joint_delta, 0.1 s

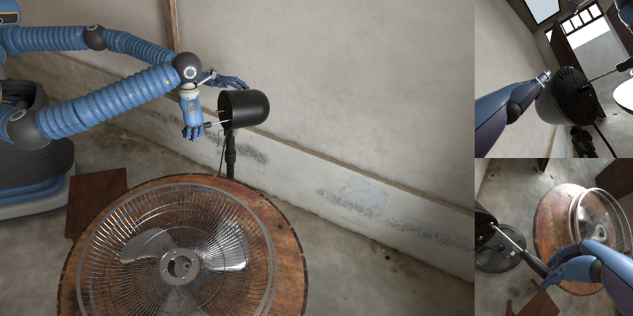R joints 147 51 -102 56 88 -110 81, 889 -626 859, -15 44 -88, 11 -88 -46, 20, tips 13 28 144, 25 63 143, 7 63 144, -10 53 137. L joints 127 -16 -94 36 85 -11 34, 1050 -468 807, 31 -66 -68, -67 36 -65, 18, tips 62 -120 84, 33 -153 119, -17 -153 126, -23 -142 126. Torso joints 11. Camera 765 -1476 1616, 23 65 -73, 96 -29 5

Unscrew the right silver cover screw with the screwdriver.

R529494457573389506520485t504526497i496479492m499487494r500499500 L491491530488562450424485t500499500i497524516m496513507r508512507 T498
